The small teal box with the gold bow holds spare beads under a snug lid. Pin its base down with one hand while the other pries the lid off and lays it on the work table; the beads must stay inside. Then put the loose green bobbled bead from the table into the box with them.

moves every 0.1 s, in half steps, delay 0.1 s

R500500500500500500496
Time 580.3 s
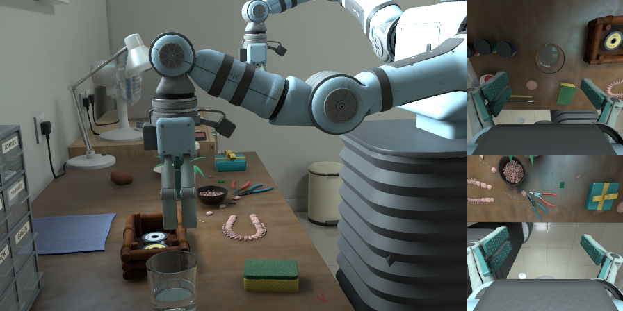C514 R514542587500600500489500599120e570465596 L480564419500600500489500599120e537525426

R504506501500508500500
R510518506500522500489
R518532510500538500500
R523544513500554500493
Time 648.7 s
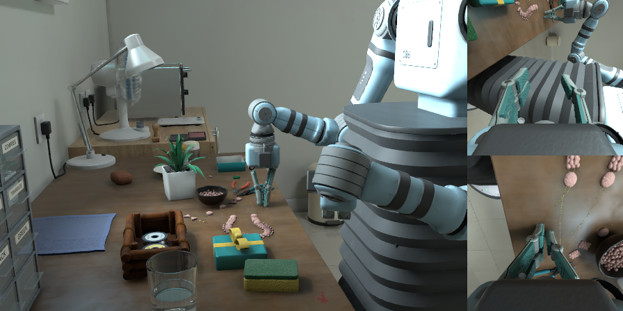C514 R516605549500600500402500481004e574562557 L544567451516541590507409540060e593560403

R500502500500432500500
R500502500500426500500
R501502501500424500500
R500502500500426500500
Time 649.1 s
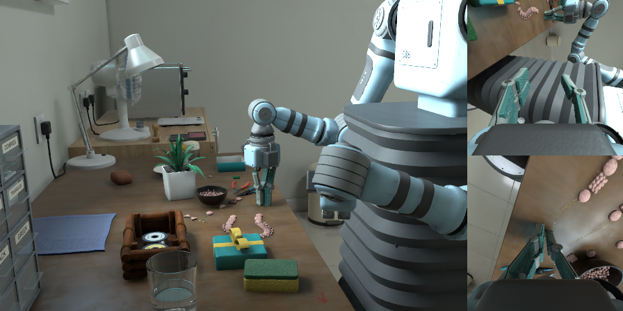C514 R516605549500600500425500434004e574562557 L544567451516541590508409540060e593560403

R500502500500430500500
R500502500500436500500
R500502500500444500500
R500502500500454500500
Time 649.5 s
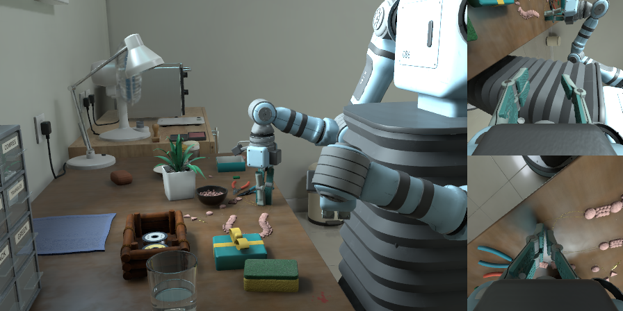C514 R516605549500600500464500407004e574562557 L544567451516541590508409540060e593560403

R501502501500468500500
R501502501500482500500
hold
hold
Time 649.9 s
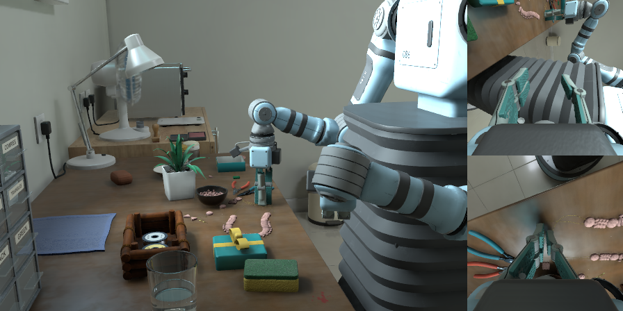C514 R516605549500600500479500402004e574562557 L544567451516541590507409540060e593560403

R500502500500518500500
R499502501500538500500
R496502499500560500500
R493502499500578500500
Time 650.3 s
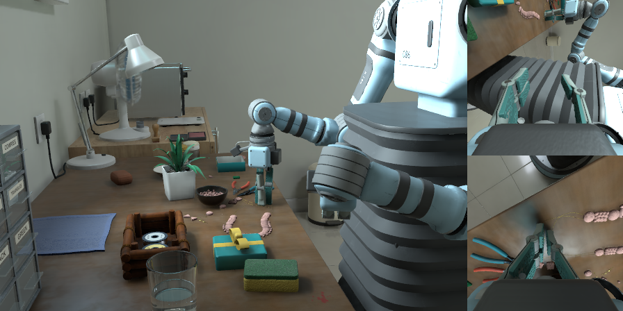C514 R516605549500600500455500411004e573562557 L544567451516541590508409540060e593560403

R490502499500584500500
R489502501500584500500
R487502499500584500500
R487502499500578500500
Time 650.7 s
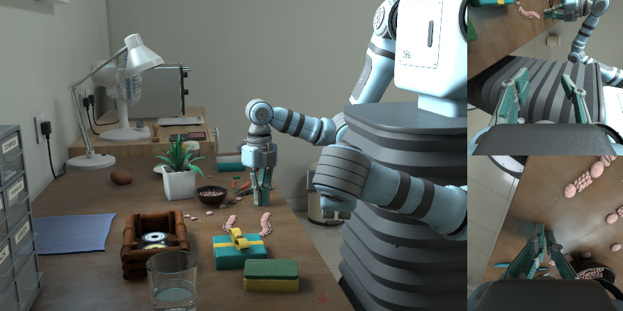C514 R514605549500600500412500453004e571562556 L544567451516541590508409540060e593560403

R489502501500566500500
R490502499500558500500
R492502500500544500500
R494502500500530500500
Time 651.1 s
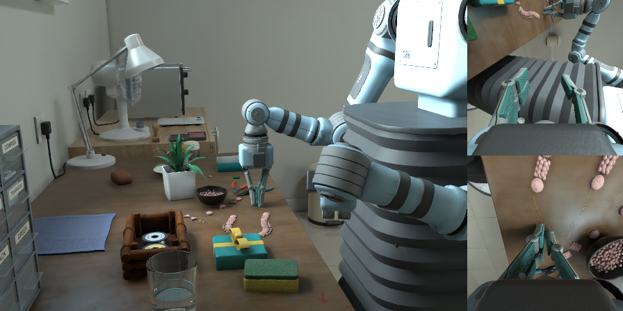C514 R512605548501600500400501494004e569561555 L544567451516541590508409540060e593560403

hold
R499502501501504501500
hold
hold
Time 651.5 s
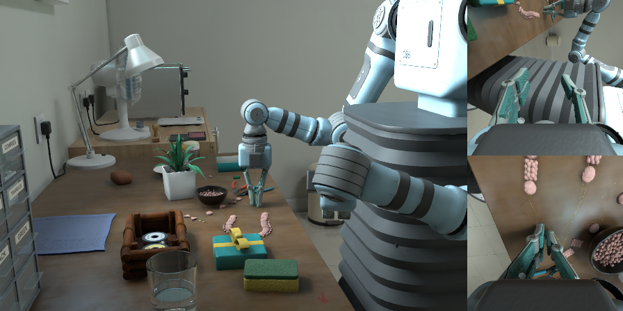C514 R511605548500600500400500501004e569561555 L544567451516541590508409540060e593560403

hold
R499496501500498500505
R499490501501498501512
R497484503509500511500
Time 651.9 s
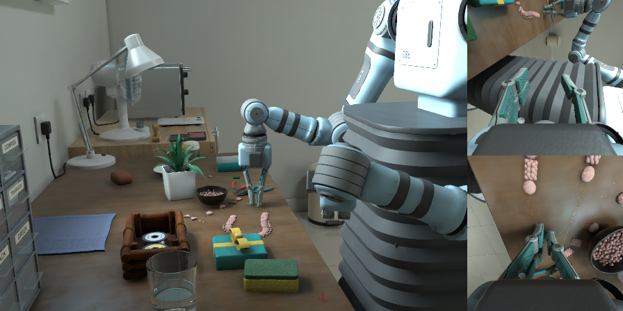C514 R511604549500600501400500500016e569561555 L544567451516541590507409540060e593560403

R496480504515500519500
R497486503511500515500
hold
hold
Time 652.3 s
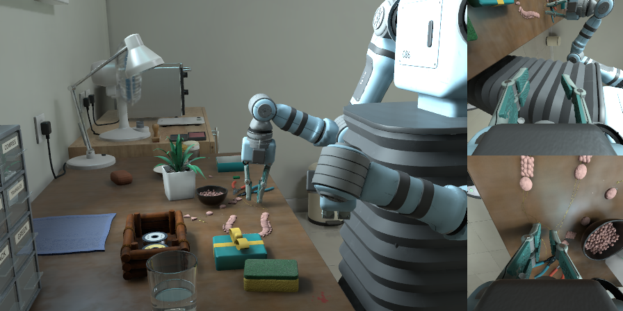C514 R511601549490599508400490501016e573563553 L544567451516541590508409540060e593560403

hold
R496490507504498504505
R491480519509498508512
R477476544512494505500
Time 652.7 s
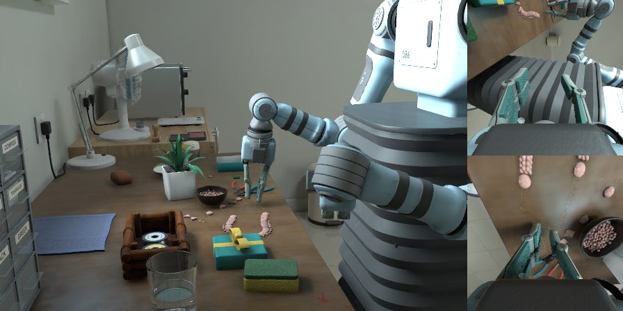C514 R510599551488599511401488499028e573563554 L544567451516541590507409540060e593560403

R463478569511488497504
R457484590506486490500
R456488606502488486504
R461488616499492486500
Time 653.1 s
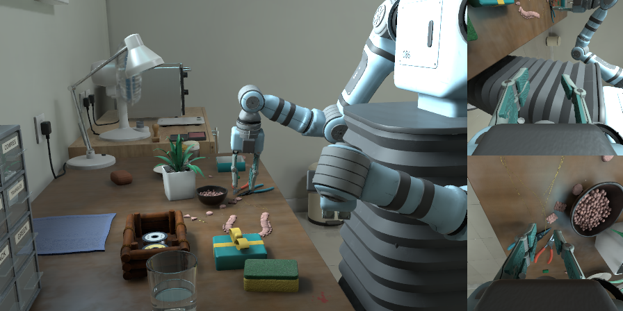C514 R501595569493599514401495490036e563555566 L544567451516541590507409540060e593560403

R471486614495498488504
R481486614492504491500
R490486620491508495504
R498490616490510499500
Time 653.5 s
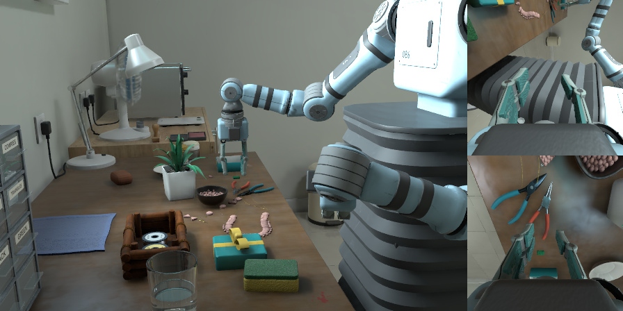C514 R497593594502600508400503492045e554541578 L544567451516541590507409540060e593560403

R503494607489512503500
R506512580490512505500
R506532548495508503500
R501538520
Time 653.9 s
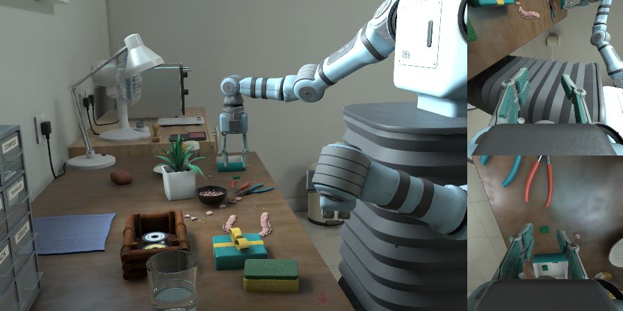C514 R498596611501600499400501499044e550532584 L544567451516541590508409540060e593560403

R499532504
R500518500
hold
hold
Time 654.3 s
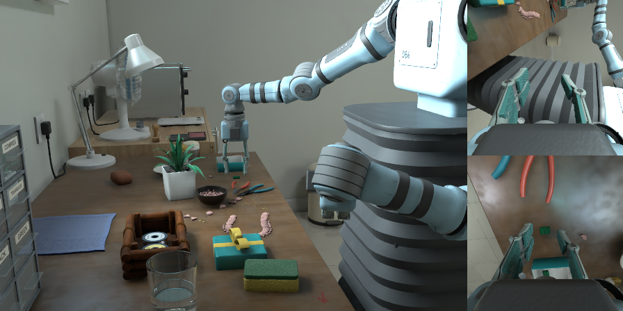C514 R498600612501600500400501499044e549532583 L544567451516541590507409540060e593560403

R500502500500498500492
R499506499500488500500
R498508496500478500493
R499510499501482501500
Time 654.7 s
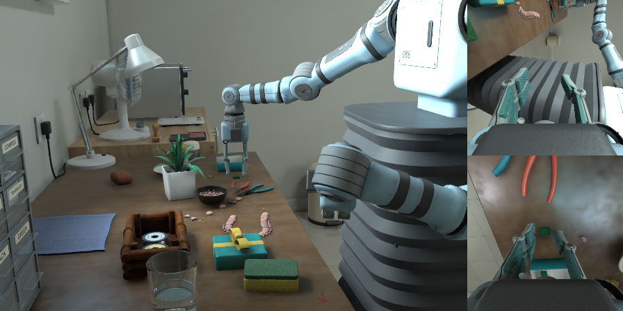C514 R498601612501600500400501491035e548531582 L544567451516541590507409540060e593560403

R500510500
R500510500
R500508500
R500506500
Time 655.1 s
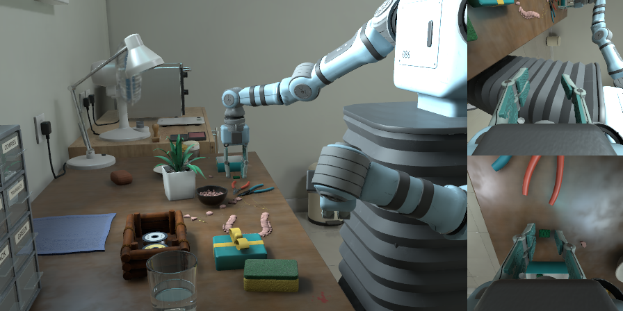C514 R498603612500600500401500487035e548532582 L544567451516541590507409540060e593560403

R500506500
R500508500
R500500500
hold
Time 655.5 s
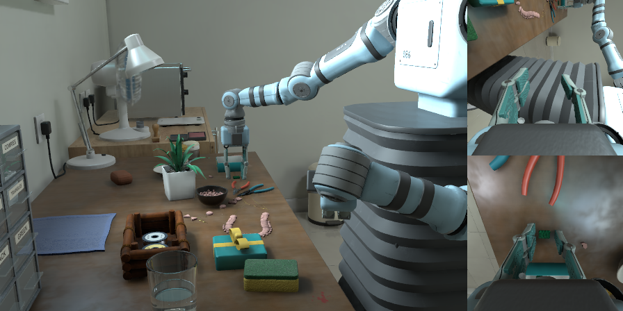C514 R498604611500600501401500487035e547531581 L544567451516540590508409540060e593560403

hold
hold
hold
hold
R500500500500500500482
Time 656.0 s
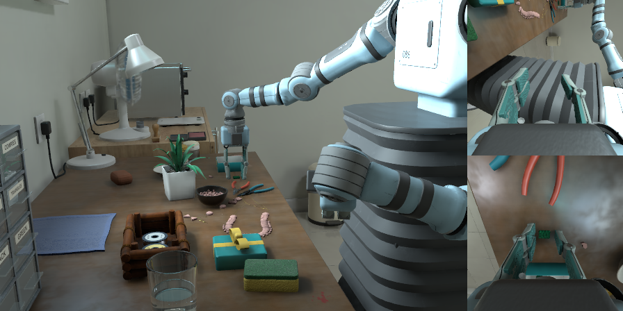C514 R498604612500600501401500487035e548531581 L544567451516541590507409540060e593560403

hold
hold
hold
hold
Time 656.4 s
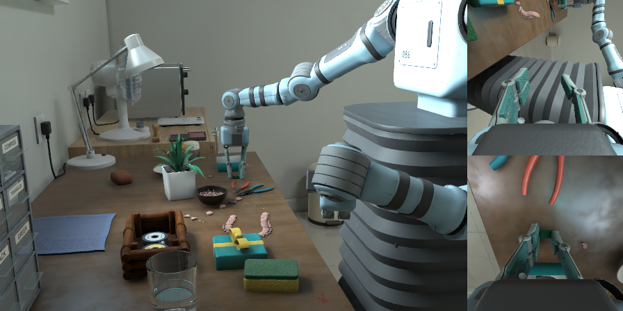C514 R498604612500600500401500487021e548531581 L544567451516541590507409540060e593560403

R500488500500500500495
R500474500
R503454500
R503438500
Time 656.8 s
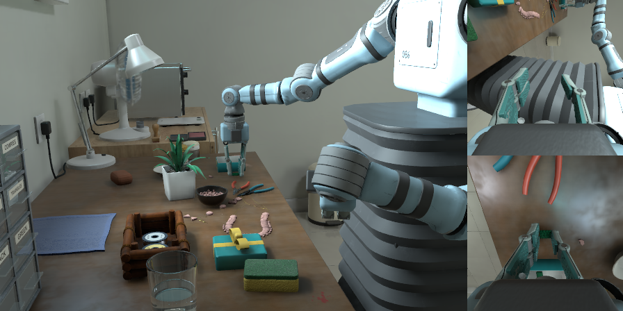C514 R498599612500600501401500488021e551533583 L544567451516541590507409540060e593560403

R501450499
R501480499
R500496500
hold
